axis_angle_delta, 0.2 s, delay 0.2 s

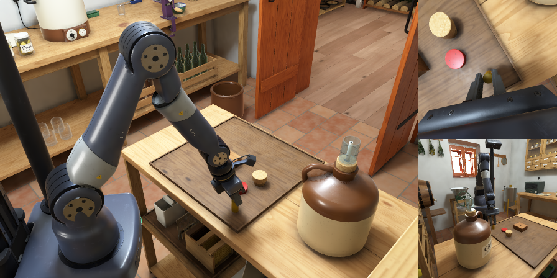R 458 151 58, 29 11 -95, 36 -93 0, 21. Base. Camera 322 -632 855, 6 81 -58, 99 -11 -4

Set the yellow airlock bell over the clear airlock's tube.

position: 0.1 0.0 1.0; gripper: 1.8
base: 0.0 0.0 0.0
